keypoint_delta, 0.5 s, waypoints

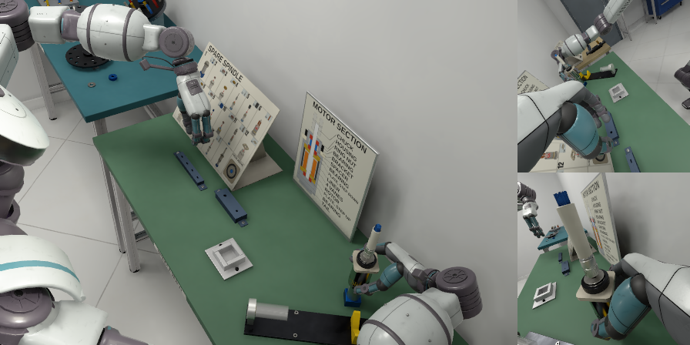R 317 1026 699, -71 70 7, 10 0 99, 64, tips 21 16 153, 33 100 155, 9 100 155. L -120 923 1075, 0 100 -1, -57 1 82, 29, tips 21 -34 154, 34 -82 154, 9 -83 154. Base. Camera 1143, 5 70 71, 100 -7 0

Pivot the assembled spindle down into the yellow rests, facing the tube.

R500501501501502503499502494t500502500i501497500m500498500 L500500500497500504502500496t500501499i500500500m500500500 B500500500
